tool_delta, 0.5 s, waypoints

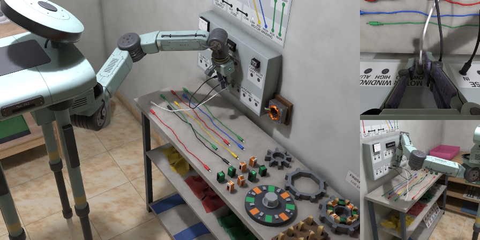R 212 1052 1564, 23 96 14, -54 1 84, 18. Base. Camera 1223, 1 62 78, 100 -1 0

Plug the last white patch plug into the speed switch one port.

R509511466500500489505 B500500500
